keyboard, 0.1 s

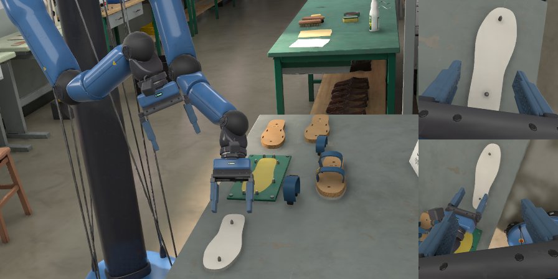R -128 467 1219, 28 94 -20, -95 24 -21, 94. L -14 674 1227, -12 75 -65, -98 -1 17, 78. Base. Camera 741, -4 37 93, 99 10 0

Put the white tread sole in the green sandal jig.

L> a1 f6 s1
